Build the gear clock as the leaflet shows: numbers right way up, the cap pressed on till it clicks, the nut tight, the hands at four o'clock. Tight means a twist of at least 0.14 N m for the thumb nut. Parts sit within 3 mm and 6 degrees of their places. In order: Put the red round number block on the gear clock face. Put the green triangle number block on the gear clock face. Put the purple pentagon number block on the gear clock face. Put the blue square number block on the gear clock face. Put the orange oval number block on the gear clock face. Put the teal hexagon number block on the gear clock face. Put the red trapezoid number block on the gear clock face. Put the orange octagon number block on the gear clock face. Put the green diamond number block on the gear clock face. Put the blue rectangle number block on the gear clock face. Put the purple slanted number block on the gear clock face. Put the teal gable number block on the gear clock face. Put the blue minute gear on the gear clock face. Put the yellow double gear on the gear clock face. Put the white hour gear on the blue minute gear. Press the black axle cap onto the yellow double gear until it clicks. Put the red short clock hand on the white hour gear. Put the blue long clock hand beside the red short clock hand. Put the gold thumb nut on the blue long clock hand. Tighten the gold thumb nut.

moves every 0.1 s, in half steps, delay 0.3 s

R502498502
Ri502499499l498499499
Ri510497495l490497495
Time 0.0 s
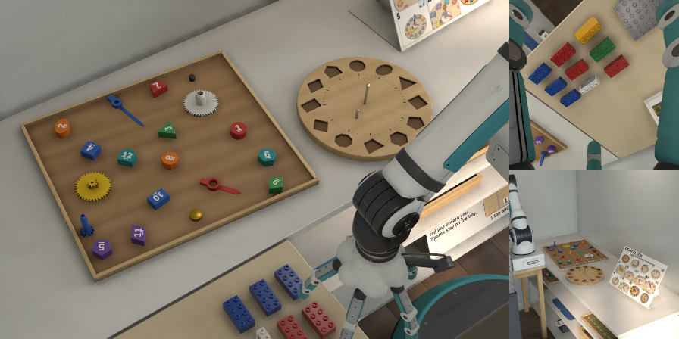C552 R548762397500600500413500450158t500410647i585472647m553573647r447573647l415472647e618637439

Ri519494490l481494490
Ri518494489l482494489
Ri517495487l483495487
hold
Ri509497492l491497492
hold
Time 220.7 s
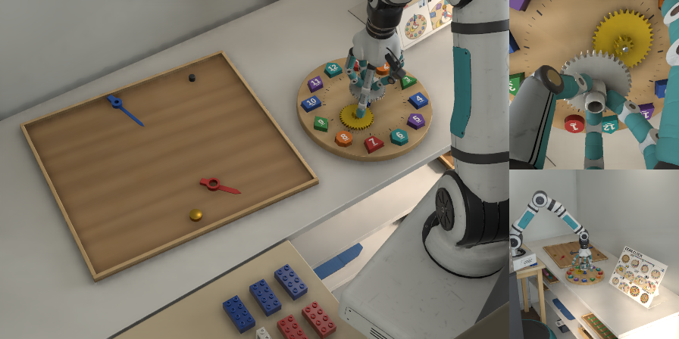C552 R570803552498600500417498556018t500484646i590471645m511514646r490514646l411471645e585671479

R502498494
R504498496
R506498498
R506500502
R502500504
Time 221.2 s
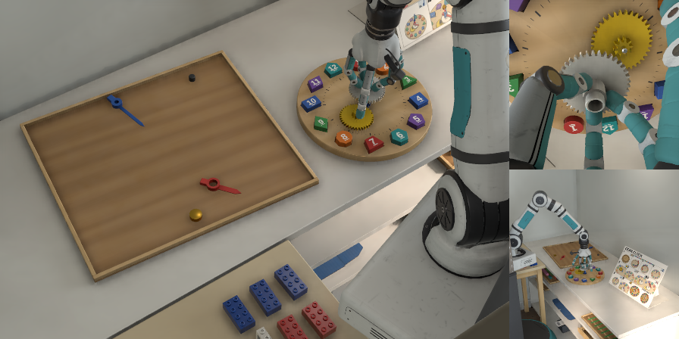C552 R570804551498600501417498556018t500483647i589471645m510514646r490514646l411471645e585671478

R498498504
R494498502
R496500498
R502500496
R502502496
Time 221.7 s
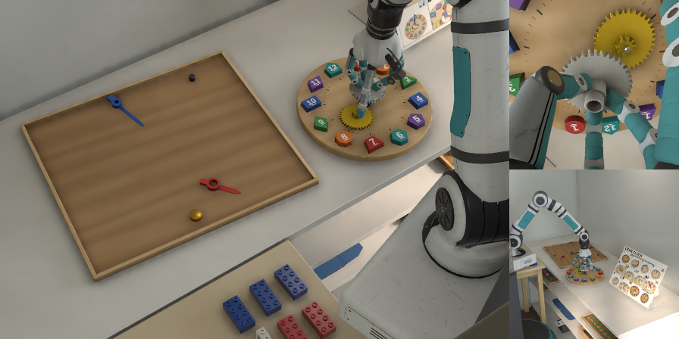C552 R570804552498600500417498556018t500483647i589471646m511514646r490514646l411471645e585671479

R502508496
R502510498
R502510498
R500508498
R500508498
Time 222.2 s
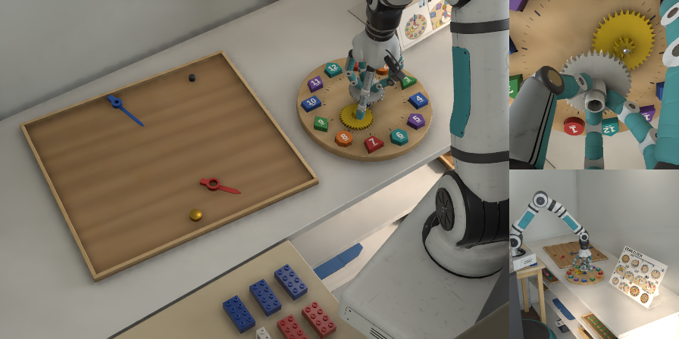C552 R570805551498600500417498556018t500483647i589471646m511514646r490514646l411471645e585672480

R500508498
R502510498
R502510498
R500510498
R500508498
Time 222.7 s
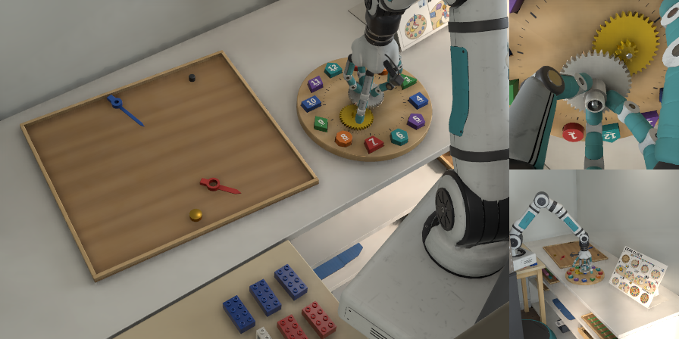C552 R570809552498600500417498556018t500483647i589471646m511514646r490514646l411471645e584673481

R500508498t500510494m494493495r506494496
R502510498
R502510498
R500506498
hold
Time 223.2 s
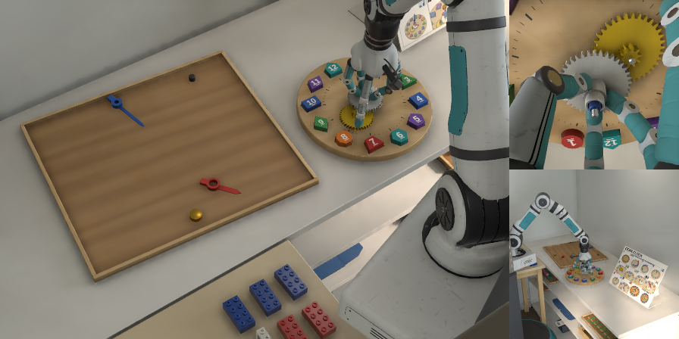C552 R570812552498600500417498556018t500484646i589471646m511514646r490514646l411471645e584674483

hold
Rt500507497m495494497r505495497
Rt500502499m498498499r502498499
Rt500499500m500501500r500501500
hold
Rm501501500r500501500
Rt500499500r499501500
Rt500497500m502502500r498502500
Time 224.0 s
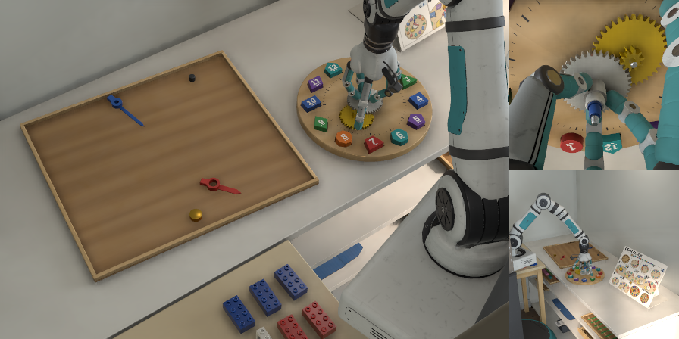C552 R570813551498600500417498556022t500482646i589471646m512516647r489515647l411471645e584675484

hold
R502498500i506498497m501501500l494498497
Rt500499500i513496492l487496492
Rt500499500i515496491r500501500l485495491
Rt500499500i513496491l486496490
R500492498i511496491m500501500l489497491
R500466498i508497493l492498494
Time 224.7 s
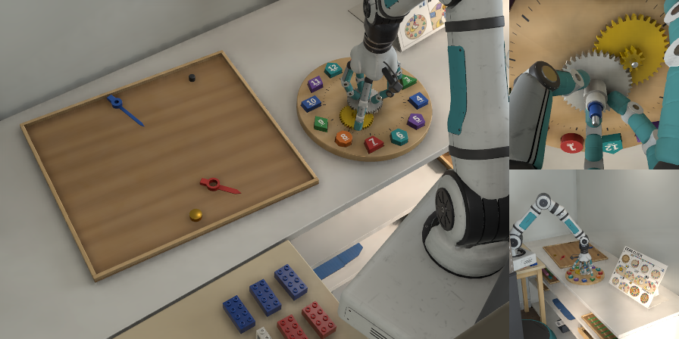C552 R570813552498600500417498556027t500479646i600468639m513517647r487517647l400467639e584675484

R500440498i506498495l495498496
R498430498
R488434499500498500500
R455456509500494500500
R421480517500488500500
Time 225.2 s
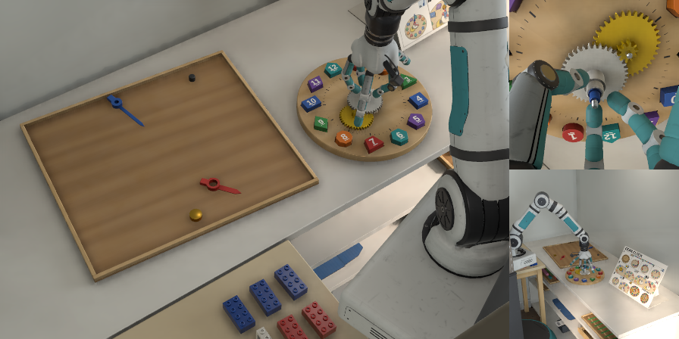C552 R570804552498600501417498556028t500478646i612463630m513518647r487518647l387464629e585670478

R392496524500484500500
R378502525502482500500
R372504527502478500500
R372506527502476502500
R374506527502476502500
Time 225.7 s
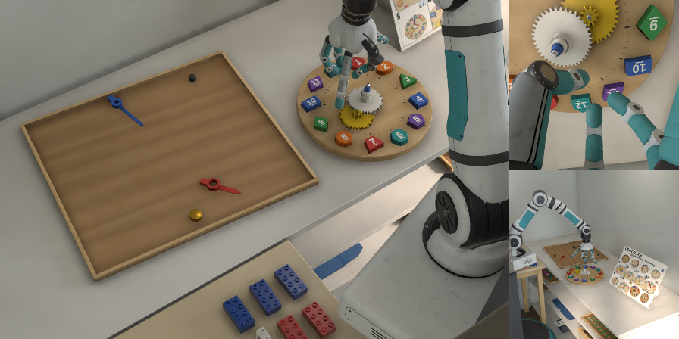C552 R547797557498600501411498546028t500478646i613463629m513518647r487518647l388463630e576673479

R374506529502476502500
R372506529502474502500
R372506527502476502500
R376508527504478500500
R380512525504478500500
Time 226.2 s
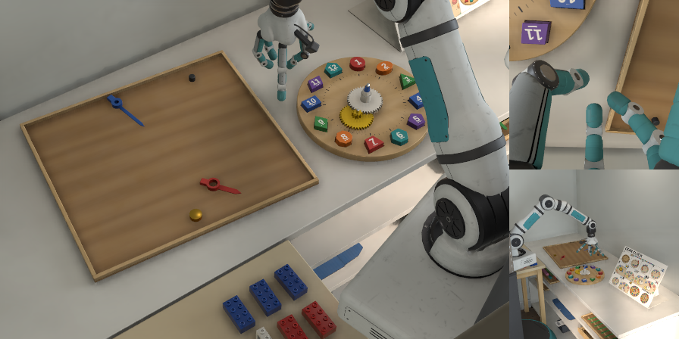C552 R514799564498600501404498526028t500478646i613463629m513518647r487518647l388463630e558687487

R399516520502482502500
R419518517502488502500
R431520518502490502500
R449532513502492502500
R468542506502494502500
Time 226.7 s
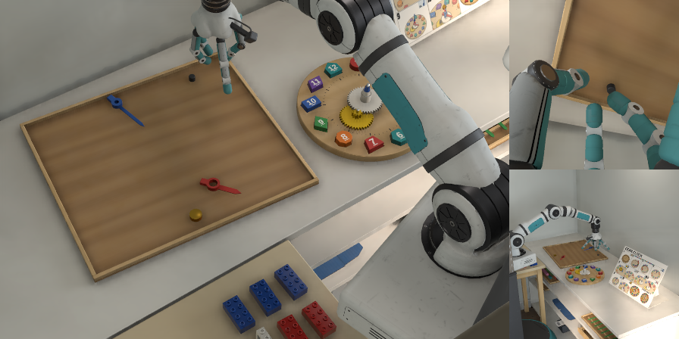C552 R482803570498600502400498507028t500478646i613463629m513518647r487518647l388463630e543711493

R486528503502496502500
hold
hold
hold
hold
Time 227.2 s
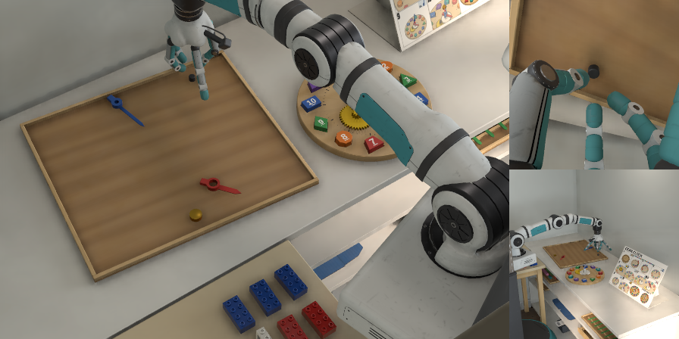C552 R472811573498600503400498501028t500478646i613463629m513518647r487518647l388463630e538726494

hold
hold
R504498498
hold
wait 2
R502506498t500503500m498497500r502497500
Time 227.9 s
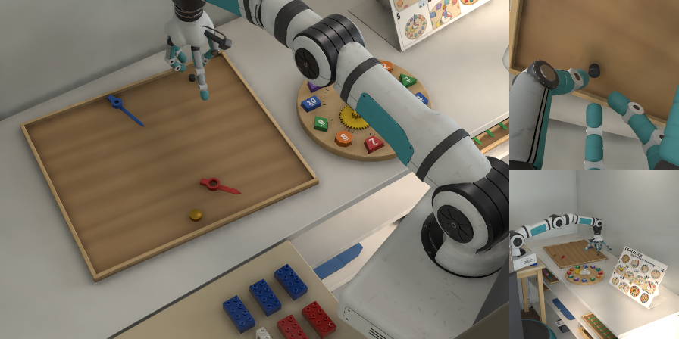C552 R472811573497600504400497501028t500478646i613463629m513518647r487518647l388463630e538726494

R502518498t500501499m499499499r501498499
R502526498t500505498i497501502m497496498r503496498l501500501
R502530500t500502500i501500500m499498500r501499500l500500499
R502530500t500502500i501500500m499498500r501498500l500500499
R504528498t500504498i497501503m497496498r503496498l502501502
R502516498t500498501i501500500m501501501r499501501l497499497
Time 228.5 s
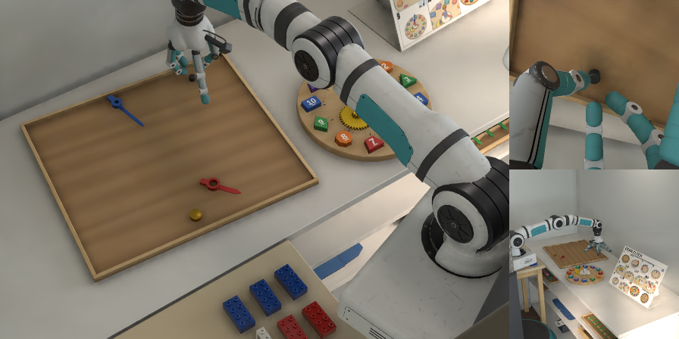C552 R472815573497600503400497501021t500482645i611464631m511515645r489515646l388463630e538729495

R502508498t500501500i500500499m499499500r501499500l497499497
R502504500t500497502i504499496m501502502r499502502l496499496
Rt500501500i503499497m499499500r501499500l497499497
R502498498t500499501i502499498m501501501r499501501l496499496
Rr499501500
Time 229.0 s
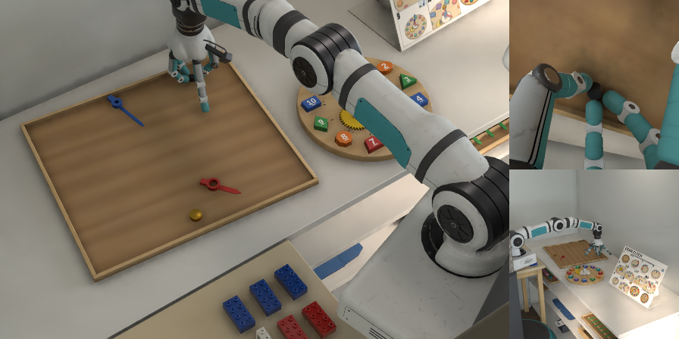C552 R472821573497600503400497501018t500483645i610464632m510514646r490514646l390464632e538732495

Rt500500501i503499497m499499500r501499500l497499497
Rt500504500m497496500r503496500
Rt500505500
Rt500505500m497496500r503496500
Rt500499500
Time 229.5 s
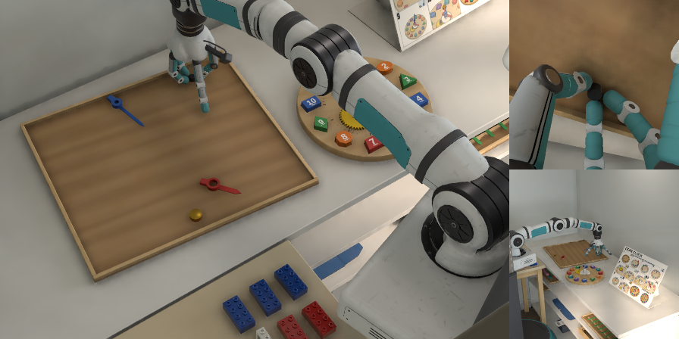C552 R472821573497600504400497501017t500483647i609464632m510513647r491513647l390464632e538732495

Rt500507495i502499498m495494495r505493495l499499499
Rt500515490i499500500m492488491r509488491l501500501
Rt500522486i496501503m489485488r511485488l504501504
R504492498i495502504m490486489l507502506
R506466498t500520487i496502503l507502505
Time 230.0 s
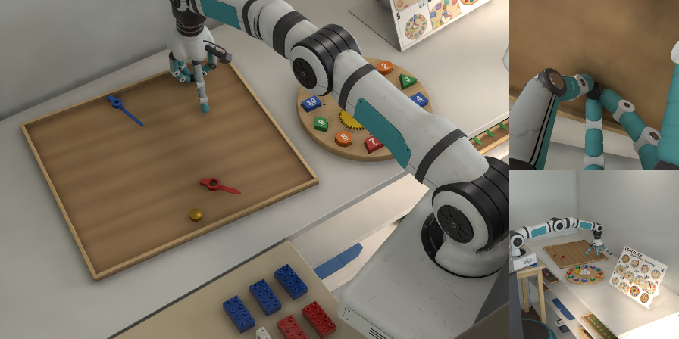C552 R472821573497600503400497501010t500486646i609464633m507510646r493510646l390464632e538732495

R510440497i498501501m490485489l506502504
R529434488l505502503
R549440481t500514492i501499499m493489493r507490493l506502504
R568452476498502500500t500513492l506502504
R584474469t500515490i503499498m492488491r508488491l507502504
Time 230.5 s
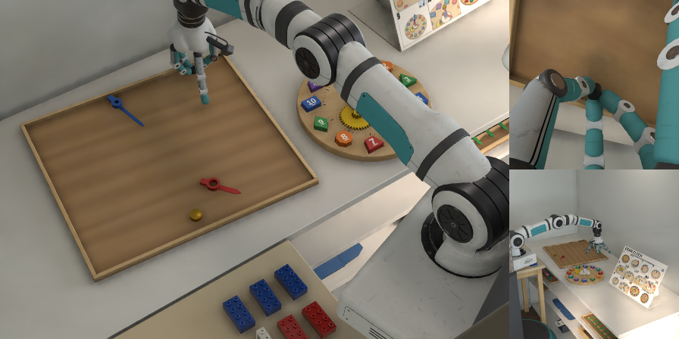C552 R475811572497600504400497501009t500487646i597469642m507510646r493510646l400467639e540720494

R598490466500502500500t500515491m493488492r507489492
R610492460500502500500t500517490m491487491r508488491
R621494457498504498500t500516490m492488491l503501501
R625494455498504498500t500515491m493489492r507490493
R625494455500504498500t500517490m492487491r508488492l503501501
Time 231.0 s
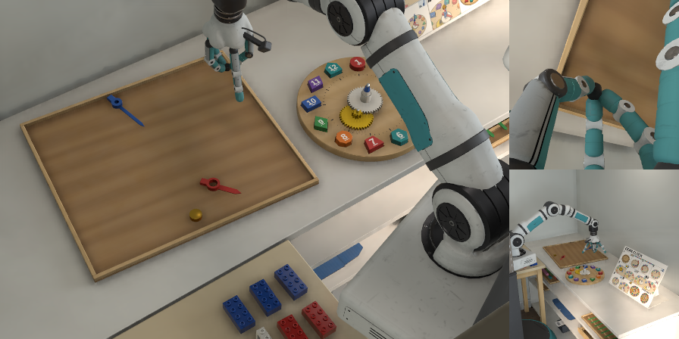C552 R502804562496600504400496503009t500487646i597468642m507510646r493509646l408470644e552693488

R625494455500504498500t500519488m490485490r509487490
R625496455t500520487m490485489r509486489
R625496455498504500500t500519487
R625494455
R617498459498502498500
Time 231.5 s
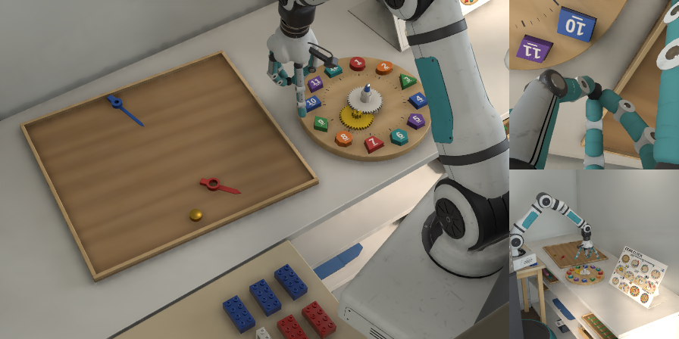C552 R537803551497600504400497506009t500487646i597468642m508510646r493509646l411471645e569675479

R604506462500502498500
R574522472500502498500
R543534484
R518526493
hold
